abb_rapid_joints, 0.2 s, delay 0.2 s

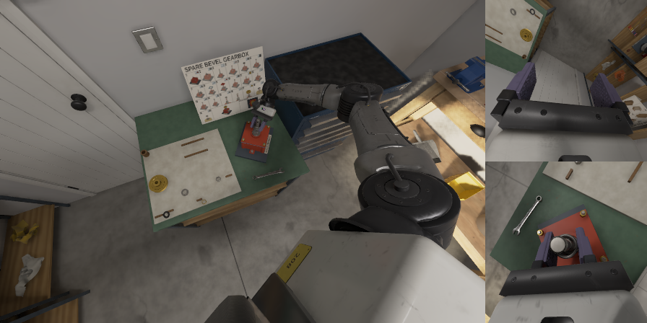R joints 46 61 -69 72 -56 78 -110, 464 -399 976, -19 71 -68, 97 26 0, 34. L joints -23 135 28 92 131 -87 21, 487 395 1433, 0 0 -100, 0 100 0, 94. Torso joints 582. Base. Head -45 68. Camera 200 -40 1626, 27 -26 -93, -71 -71 0
T_ROB_R: MoveAbsJ [46.5,60.8,-68.8,72.5,-55.7,78.1,-109.9], vmax, fine, tool0;
T_ROB_R: g_MoveTo 33.5;
T_ROB_L: MoveAbsJ [-23.1,135.0,28.4,91.6,130.5,-86.9,20.9], vmax, fine, tool0;
T_ROB_L: g_MoveTo 94.0;
Set_torso [582.4];
Set_base [0.0,0.0,0.0];
Set_head [-44.9,68.0];

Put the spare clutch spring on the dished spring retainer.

T_ROB_R: MoveAbsJ [46.8,60.4,-68.8,71.9,-56.0,78.3,-109.8], vmax, fine, tool0;
T_ROB_R: g_MoveTo 23.7;
Set_base [0.0,-0.1,0.0];
